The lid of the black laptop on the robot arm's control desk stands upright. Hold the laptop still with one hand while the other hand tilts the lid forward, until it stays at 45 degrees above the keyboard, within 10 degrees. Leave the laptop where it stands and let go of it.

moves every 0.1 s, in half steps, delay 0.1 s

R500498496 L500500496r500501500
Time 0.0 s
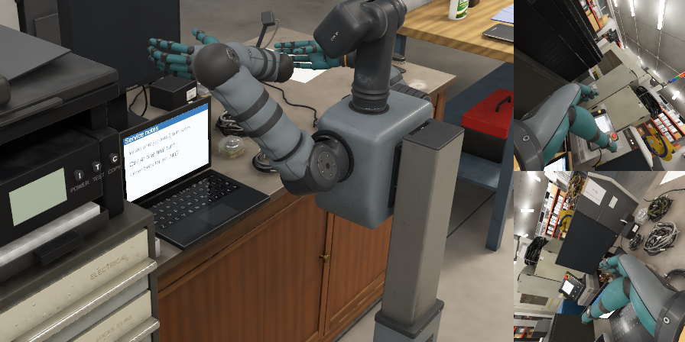C529 R524677722407494463462526589096t515488623i521606624m504606625r487607622l472604602e614724688 L463640634427490568568501573096t515512623i521394624m504394625r487393622l472396602e488628566

R499504493504498500500t500506501i500494501m500494500r500494500l500496502 L498504499497502501500t500494501i500506501m500506500r500506500l500504502
R498510486510496498500t500511501i500489501m500488500r500488500l500491504 L496508503493504501500t500489501i500511501m500512500r500512500l500509504e504496500
R496518478515494496500t500511501i500488501m500488500r500488500 L492516507487506500500t500489501i500512501m500512500r500512500e505496498
R493526470523490494500t500512500i500488500m500488500r500488500 L492522512481508502500t500488500i500512500m500512500r500512500l500504502
R489532463529488492500t500512500i500489500m500488500r500488500l501495503 L488528514477510502500t500494500i500502500m500502500r500506500l501505503
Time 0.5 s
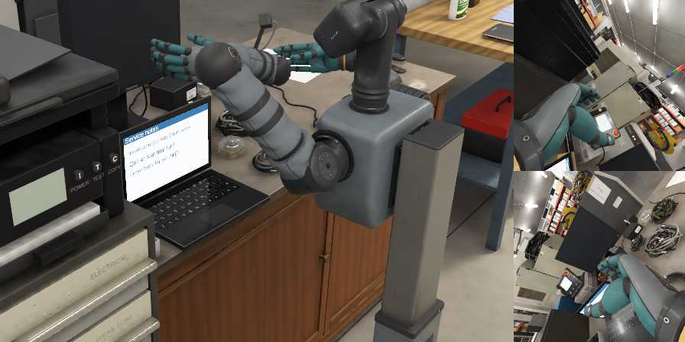C529 R523681718409501458458516589075t515501624i521591626m504592625r488592622l472596606e614725686 L462644636430496571571509570076t515499624i521409626m504408625r488408622l472404606e488628565

R489536461530488493500t500512500i500489500m500488500r500488500l501490503 L484534519475512501500t500489500i500505500m500503500r500505500l501507503
R489538456533486492500t500512500i500489500m500488500r500488500l500485502 L483534520474512503500t500497500i500502500m500503500l500508502
R489538456533486492500t500511500i500489500m500488500r500488500l500485501 L485532521472512502500t500497500i500504500m500505500r500504500l500505501
R489538456533486492500t500510500i500488500m500488500r500488500l500488500 L485532521472512502500i500503500m500505500
R489538454533486492500t500509500i500487500m500488500r500488500l500487500 L486534520474512503500t500489500i500505500m500502500
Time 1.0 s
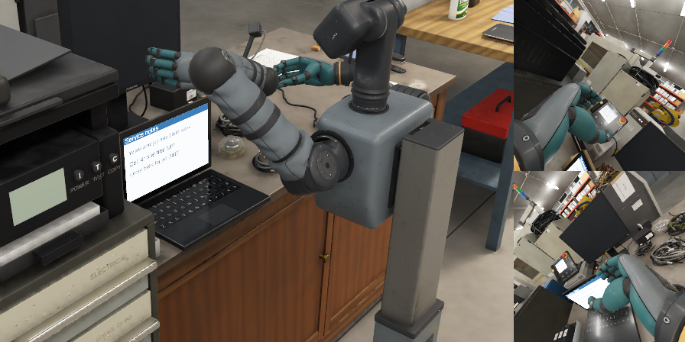C529 R520694705417524450446491584035t515521624i521571626m504571625r488571622l473575609e615729681 L457655644439516578578528555062t515491624i521415626m504414625r488415622l473413609e486630565

R489538456533486492500t500509500i500488500m500488500r500489500l500488500 L486534520472512502500t501474496i500512499m500506499
R487538455533486492500t500510500i500493500m500495500r500494500l500495500 L485532521472512502500t500496500i500502500m500502500
R487538455534484490500t500501500r500496500l500496500 L485532521472512502500t500511500i500497500
R487538455533484492500t501510497i500493498m500496499l500497500 L485534521474512503500i500494500m500498500
R486540457535486493500t500502500i500499500m500498500 L484532523474512503500m500499500e483518503
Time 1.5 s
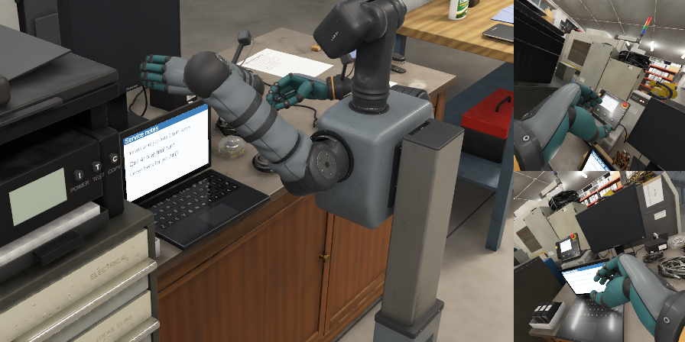C529 R516706694427547450434471569012t516532623i521558625m504561625r488561622l472564609e617730678 L453665651448535578583542537058t515489624i521416625m504416625r488415622l473413609e483632565

R486540457533486492500t500506499i500497499m500498499 L486532524472512502500e477526502
R486540457533486492500t501515495i499493497m500496498 L485532521472512502500e480522503
R485542459533486492500t500499500i500501500m500499500 L485532521474512503500
R484542461533486492500t499495502i500505501m500501501 L486532522474512503500
R483542462533486492500t499492503 L487534525472512502500e484518510
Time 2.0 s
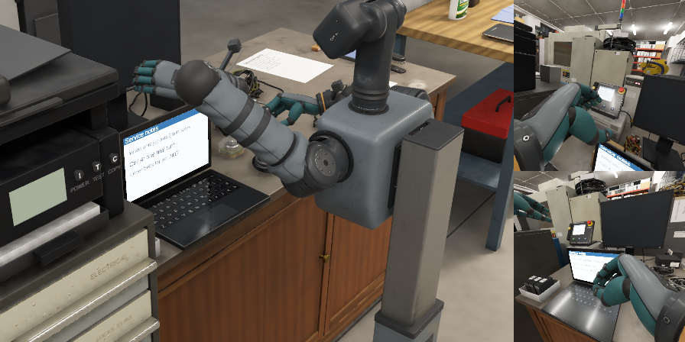C529 R512718683438567459423458548010t515534624i521560625m504560625r488561622l472563609e617730678 L449675658455554571585551515060t515491624i521416625m504416625r488415622l473413609e480636567

R484544465533486492500 L486532524472512502500e478528509
R481546466533486492500e493494514 L484534523472512502500e478526512
R480548468533486492500e495480527 L486532524474512503500e487518516
R480550472533486492500e494476535 L487532525474512503500e490514520
R480552478533486492500e485478535 L487532525472512502500e489518521
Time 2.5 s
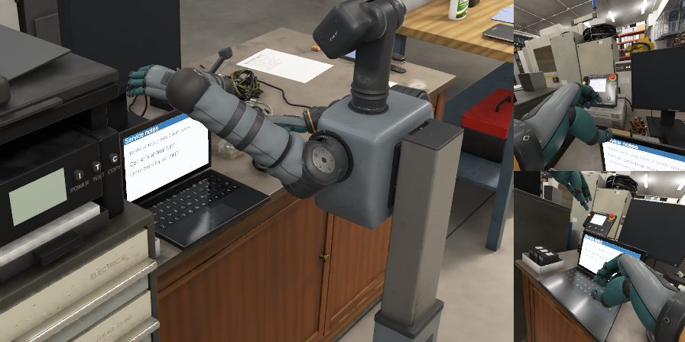C529 R506733676448582475415453523013t515533624i521561625m504561625r488561622l472563609e615727683 L444685665462571560584553491060t515491624i521416625m504416625r488415622l473413609e475642571

R480552483533486492500e477484531 L486534527472512502500e490516524
R478552491533486492500e474486529 L485534526474514503500e493514528
R477552497532486494500e469486529 L486532524474514503500e491518527
R477552506533486492500e467484530 L486534524474512503500e494516530
R476550512533486492500e462484530 L486534527474512503500e501510538
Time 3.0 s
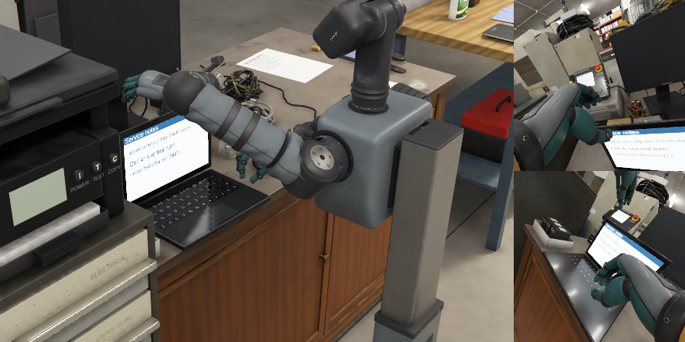C529 R500746676457590494410456499013t515533624i521561625m504561625r488561622l472563609e608723691 L441694672466582546581550469060t515491624i521416625m504416625r488415622l473413609e473646578

R478544516532488494500e464482527 L487530525474510503500e499510538
R481538520528488494500e469484522 L490528520477510502500e495518531
R487528518522490496500e473486518 L493522514483508503500e496518525
R491520513517494497500e479490514 L495516511487506503500e500512522
R495510509510496498500 L497508505493504501500e501506516
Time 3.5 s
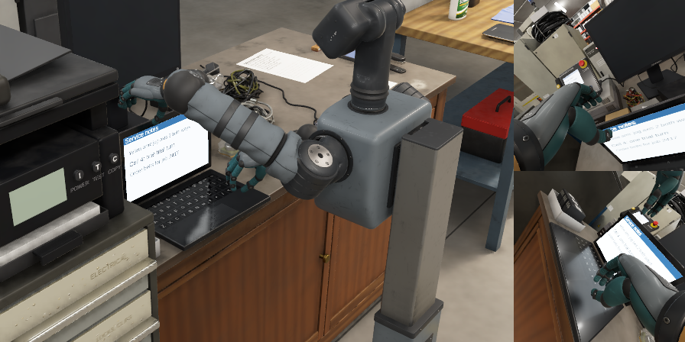C529 R495756682461591512409464480013t515533624i521561625m504561625r488561622l472563609e601719697 L438702677468589531577544453060t515491624i521416625m504416625r488415622l473413609e473649585

L500502500e500504509
R501500498 L501500498500500500500e499504506
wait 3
L502498496
R503498495 L503498495
hold
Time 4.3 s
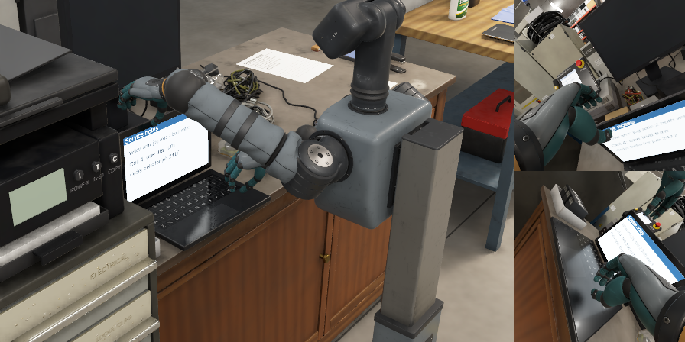C529 R495757683461591513409464479013t515533624i521561625m504561625r488561622l472563609e601718697 L437702677468590530576543452060t515491624i521416625m504416625r488415622l473413609e473649586

hold
hold
R501508498
R502520501
R502524501
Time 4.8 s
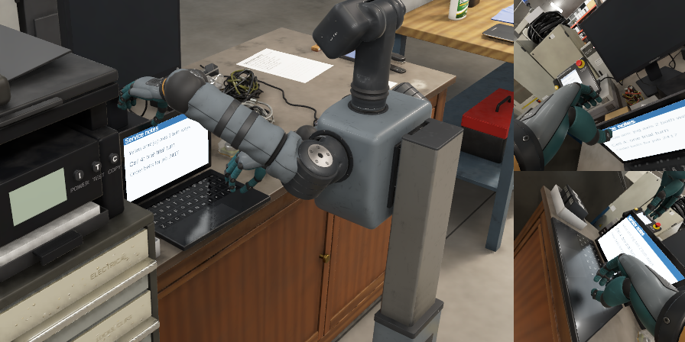C529 R495758683461591513409464479013t515533624i521561625m504561625r488561622l472563609e601719697 L437702677468590530576543452060t515491624i521416625m504416625r488415622l473413609e473649586

R502522501
hold
hold
hold
L501522498
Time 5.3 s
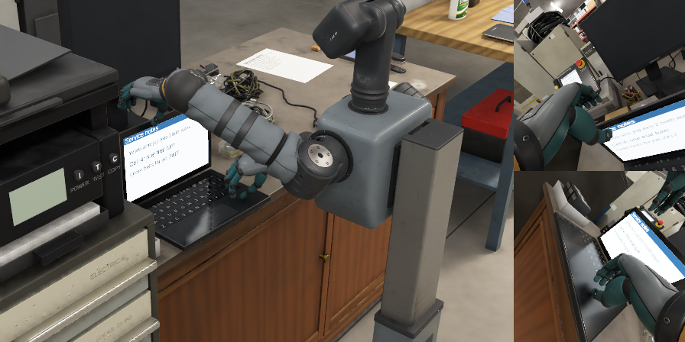C529 R495761683461591513409464479012t515533624i521561625m504561625r488561622l472563609e601720696 L437702677468590530576543452060t515491624i521416625m504416625r488415622l473413609e473649586

R501502498 L502546501
L502558501
R501504498 L505556498
Rt501498501 L511548492
L516536486
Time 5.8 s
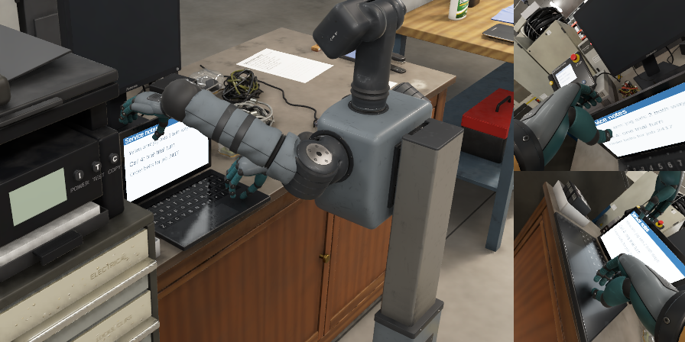C529 R495762683461591513409464479011t515534624i521561625m504561625r488561622l472563609e601720696 L439716677468590530576543452060t515491624i521416625m504416625r488415622l473413609e470656588

L522520480
Rt501497501 L529510474
R501504498 L536506469499498497500l499504501
L540506464
L547508461497498496500l499505501
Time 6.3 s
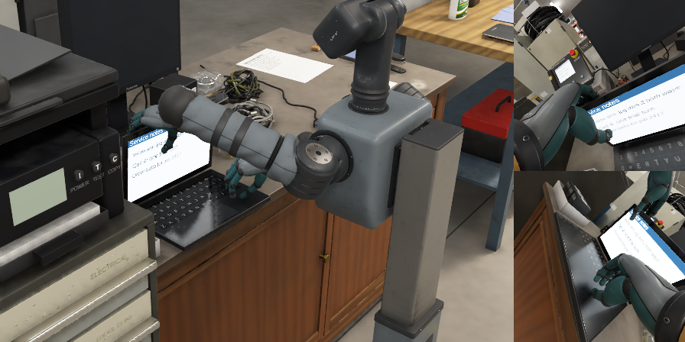C529 R495761683461591513409464479012t515534624i521561625m504561625r488561622l472563609e601720696 L445718672468590530577543453060t515491624i521416625m504416625r488415622l473410608e469656585

Rt501496501 L550512458497496496500l500505501e501492489
L550518458500496496500e499496493
L548522457l500504501
L548526459499498497500
L543528464497496496500
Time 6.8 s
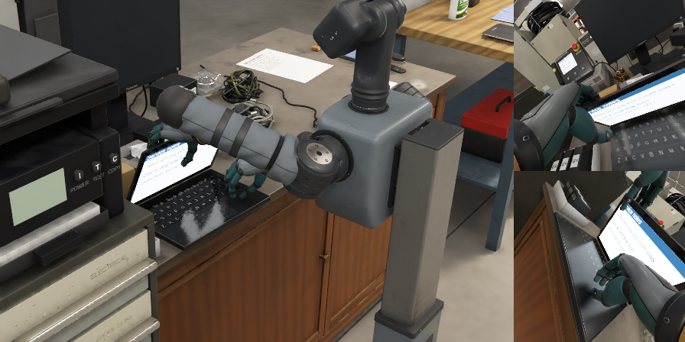C529 R495761683461591513409464479012t515534624i521561625m504561625r488561622l472563609e601719696 L458723661469591529578541454061t515491624i521416625m504416625r488415622l473415609e469656582

L538526470
Rt501496500 L531524473l499501501
L524520479501498498500l499500501
Rt501495501 L516516486r500501500l500499500
L509508491l500498499
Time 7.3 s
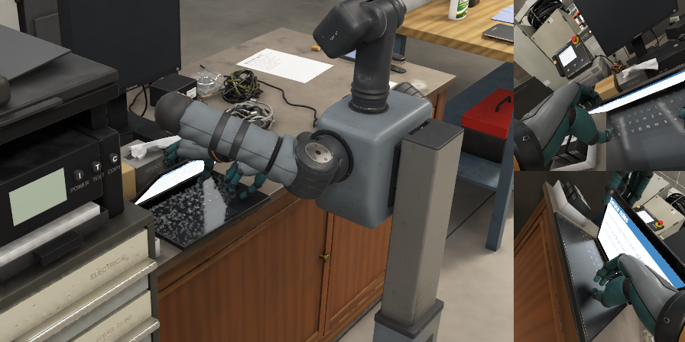C529 R495762683461591513409464479012t515533624i521561625m504561625r488561622l472563609e601720696 L467729654470591528580540455061t515491624i521416625m504416625r488414622l472415610e468660584

L504502496498500499500
hold
Lr500502500l500499500
R504502497501500498500t501491501i500503500m500504500r500504500l500504500 L501498498t500502500i500497500m500498500r500499500l500497500
R504494496501498498500t501484501i500509500m500510500r500509500l500509500 L504490497500498500500t500508500i500492500m500492500r500492500l500494499
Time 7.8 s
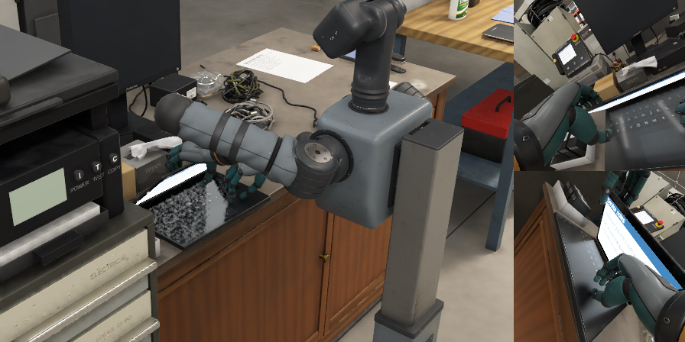C529 R495761683461591513409465479014t515533624i521562625m504561625r488562622l472564609e601719696 L467730653471592527580539455061t515491624i521415625m504415625r488415622l472412609e468660584

R509482491501496498500t501477500i500514500m500514500r500510500l500512500e498478517 L505478494t500513500i500487500m500487500r500486500l500490496
R519472480501494498500t501473498i500517500m500515500r500513500l500515500e505470521 L509466491500496500500t500516500i500485500m500484500r500483500l501491496
R528466467498490499500t500479498i500517500m500517500r500517500l500518500 L508454488500494500500t500514499m500486500r500490500l500488494
R537470454499488497500t499488499i500517500m500518500r500515501l500517498 L508448484500492500500i500493499r500493500
R542476447499488497500t499491501i500517500m500518500r500517500l500514496 L508444479500492500500r500496500
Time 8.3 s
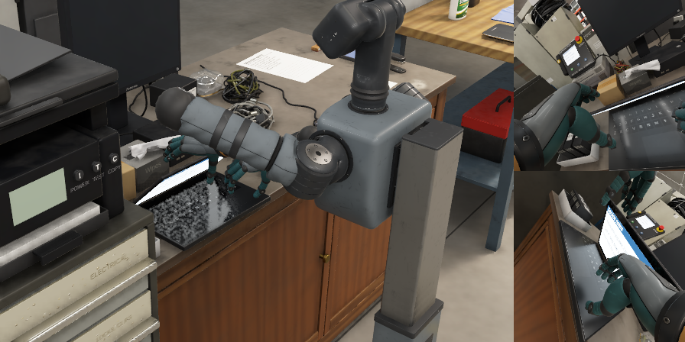C529 R501755677462592510410466472071t516500623i521587625m504586625r487584622l472590609e604713700 L469720651470592526583539459096t515511623i521396625m504395625r487396622l473398603e470653581

R546482445499488497500t500492501i500516500m500517500r500518499l501510496 L508444475498492499500e515460474
R546486445499488497500t500489499i500511500m500514500r500517499l499513494 L505446473498492499500
R541488449499490497500t500493499i500507499r500511499l499509495 L503452472499492497500
R536492455500490496500 L500460473501494498500
R529494465499492497500r500502500 L500470478500496500500
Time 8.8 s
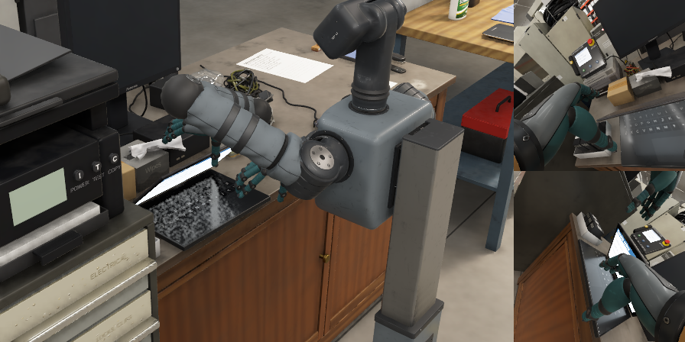C529 R512751664464593506412468464096t515488623i521604625m504606626r487606622l472603603e610710699 L470708645469592523586537464096t515512623i521396625m504394625r487393622l472396602e473645572

R522496475499494497500l501500500 L499478484
R512498486l501499501 L500488491500498500500
L500496496500498500500
Rl500501500
hold
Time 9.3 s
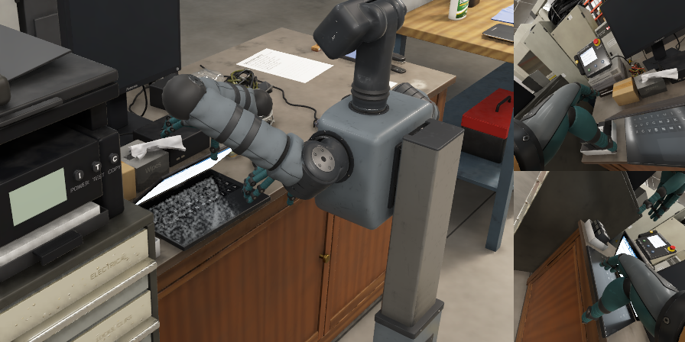C529 R515751660465594505413469461096t515488623i521606624m504606626r487607622l472603603e611710699 L469704642469592522586537466096t515512623i521396625m504394625r487393622l472396602e474644569

hold
hold
hold
hold
hold
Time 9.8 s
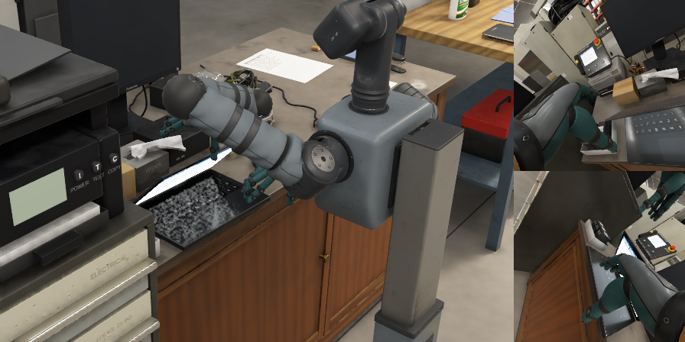C529 R515751659465594505413469461096t515488623i521606624m504606626r487607622l472603603e611710699 L470704642469592522586537466096t515512623i521396625m504394625r487393622l472396602e474644569

hold
hold
hold
hold
hold
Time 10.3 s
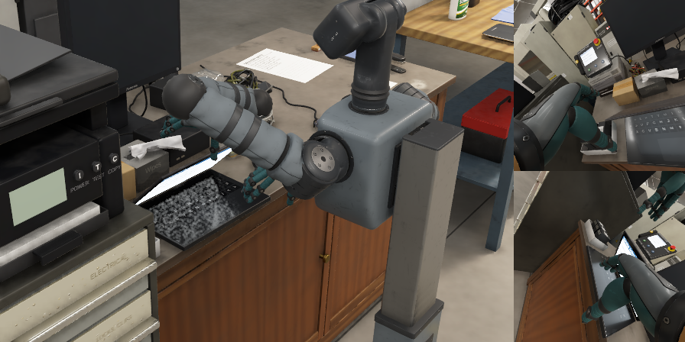C529 R515751660465594505413469461096t515488623i521606624m504606626r487607622l472603603e611710699 L470704642469592522586537466096t515512623i521396625m504394625r487393622l472396602e474644569

done
